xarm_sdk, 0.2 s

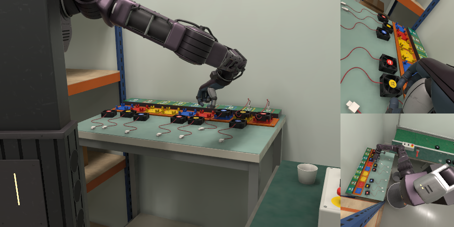R 297 -476 67, -4 12 -99, 77 64 4, 10, tips 14 23 90, 15 55 91, 5 37 62, -8 34 55, -18 33 49. Base. Camera -962 -442 379, 97 7 -25, 6 -100 -3
arm.set_servo_cartesian([297.1, -475.8, 67.0, 177.4, -6.9, 130.1])
arm.set_gripper_position(107)
arm.move_thumb(14.0, 23.1, 90.0)
arm.move_index(14.5, 55.1, 91.2)
arm.move_middle(5.2, 36.5, 61.6)
arm.move_ring(-8.0, 33.9, 54.7)
arm.move_little(-18.1, 32.7, 49.5)
base.move(0.0, 0.0, 0.0)

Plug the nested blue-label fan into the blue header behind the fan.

arm.set_servo_cartesian([283.9, -465.3, 50.7, 177.5, -7.8, 136.4])
arm.set_gripper_position(134)
arm.move_thumb(14.0, 21.1, 90.5)
arm.move_index(13.9, 57.5, 92.1)
arm.move_middle(5.2, 36.6, 62.2)
arm.move_ring(-8.1, 34.0, 54.8)
arm.move_little(-17.3, 32.4, 49.4)
base.move(0.0, 0.1, 0.0)
